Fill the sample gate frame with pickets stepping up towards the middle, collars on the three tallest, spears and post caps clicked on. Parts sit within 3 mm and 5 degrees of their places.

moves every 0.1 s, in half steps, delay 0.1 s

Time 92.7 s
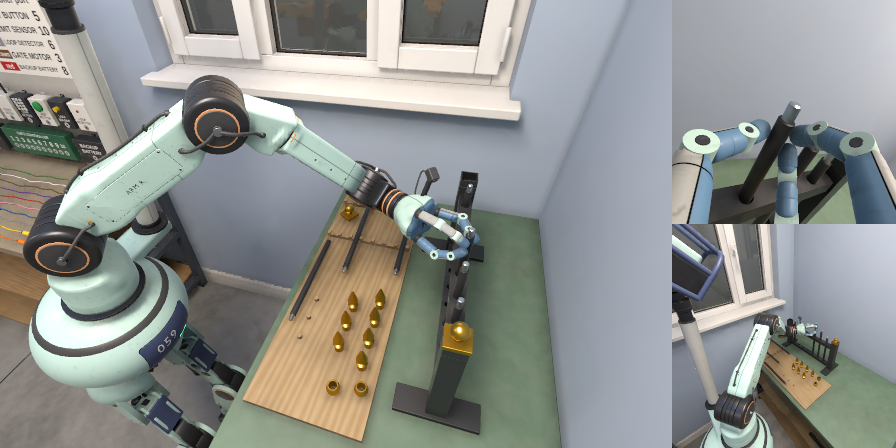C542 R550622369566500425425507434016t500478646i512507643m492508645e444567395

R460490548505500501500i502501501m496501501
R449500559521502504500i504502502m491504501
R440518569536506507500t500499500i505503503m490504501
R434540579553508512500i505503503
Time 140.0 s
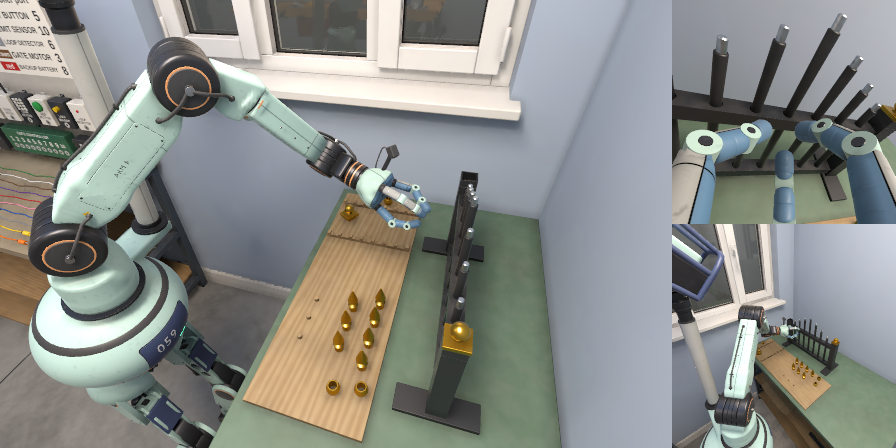C542 R534632398576529443437514424025t500479647i517510646m482510646e432554404

R432532396537546520500
R432532396538546518500
R430532393538548515500
R430530393539550512500
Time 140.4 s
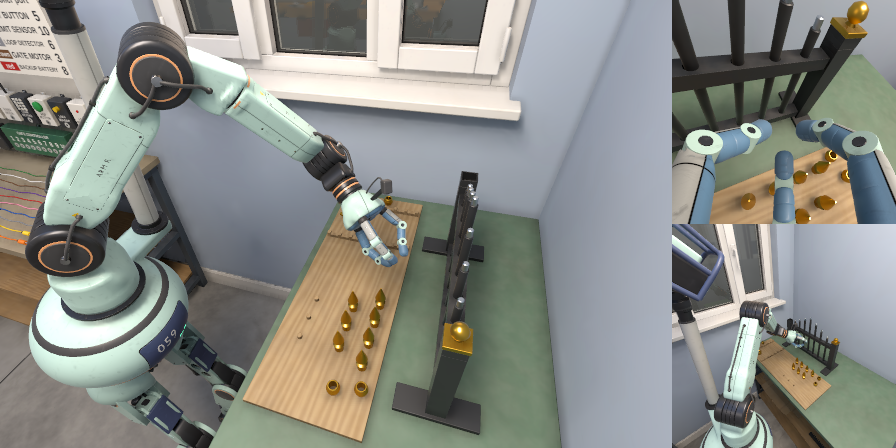C542 R518639375550556434414521453026t500479647i518511647m482510646e427546394

R429530395540552509500
R428530398538554506500
R427530396537556504500
R427530396537560500500
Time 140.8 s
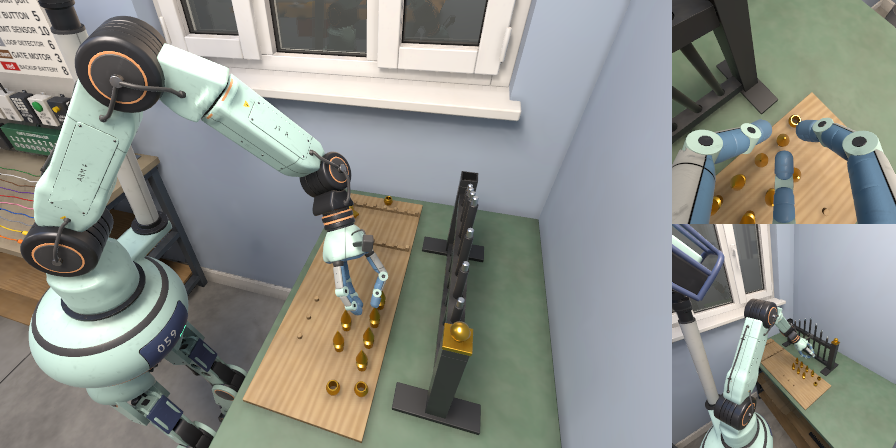C542 R501647352521577439403524496026t500479647i518511647m482510646e423541382

R425528396536562495500
R423530397535564494500
R426530397532564491500
R426530397531566489500
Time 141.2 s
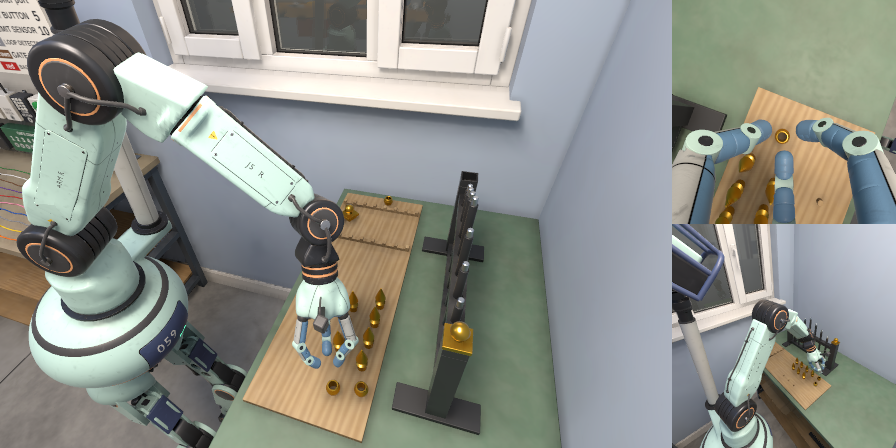C542 R484654330500591458414522547026t500479647i518511647m482510646e420539368

R423530397529568486500
R424528398524568482500
R421528398521570481500
R422528399519568480500
